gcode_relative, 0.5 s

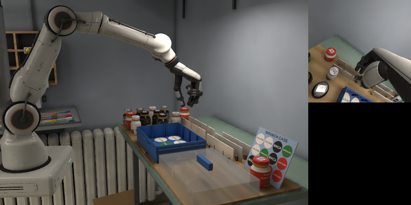R 684 307 164, 0 0 -100, 96 28 0, 16, tips 21 48 176, 34 85 178, 9 85 178, -14 57 94, -31 56 85. Base. Camera 492 -1003 446, 3 98 -21, 100 -3 -1

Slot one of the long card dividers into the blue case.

G91 G1 X51.4 Y12.1 Z-47.3 A0.0 B0.0 C0.0 S15.9
